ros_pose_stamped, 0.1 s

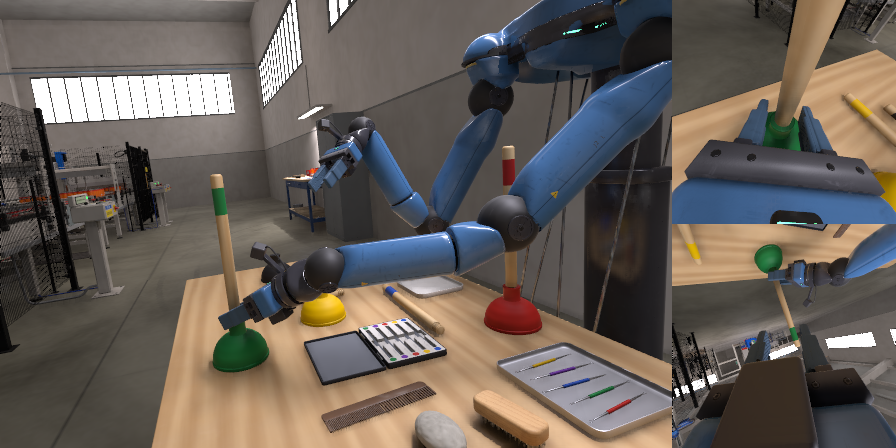R 568 -195 317, 68 50 -54, -50 85 16, 44. L 802 -44 89, 73 -54 -42, -60 -80 0, 44. Base. Camera 781 710 367, -25 -95 -16, -96 27 -9
right_pose: {position: {x: 0.5678, y: -0.1951, z: 0.3171}, orientation: {x: -0.194, y: 0.855, z: 0.192, w: 0.441}}
right_gripper: {position: 0.0440}
left_pose: {position: {x: 0.8015, y: -0.0438, z: 0.0889}, orientation: {x: 0.801, y: -0.266, z: 0.510, w: 0.168}}
left_gripper: {position: 0.0437}
base: {forward: 0.0000, left: 0.0000, turn_left: 0.000}

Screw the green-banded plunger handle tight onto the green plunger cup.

right_pose: {position: {x: 0.5680, y: -0.1951, z: 0.3169}, orientation: {x: -0.193, y: 0.855, z: 0.192, w: 0.441}}
left_pose: {position: {x: 0.8013, y: -0.0439, z: 0.0883}, orientation: {x: 0.801, y: -0.266, z: 0.510, w: 0.168}}
left_gripper: {position: 0.0571}
base: {forward: 0.0000, left: 0.0001, turn_left: 0.000}
